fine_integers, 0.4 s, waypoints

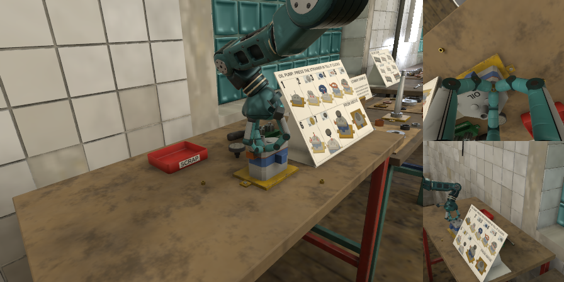R 542 -81 89, 0 0 -100, 80 60 -1, 8, tips 0 -12 137, 11 6 137, -10 6 136. Base. Camera 101 353 346, 79 -51 -34, -56 -83 -8
54226,-8148,8889,-13964,-28116,83,815,0,-1237,13684,1108,640,13675,-1036,598,13632,0,0,0

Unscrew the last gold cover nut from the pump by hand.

54236,-8123,8789,-13232,-28448,-23,0,0,-948,13277,508,290,13115,-533,347,13120,-8,0,0
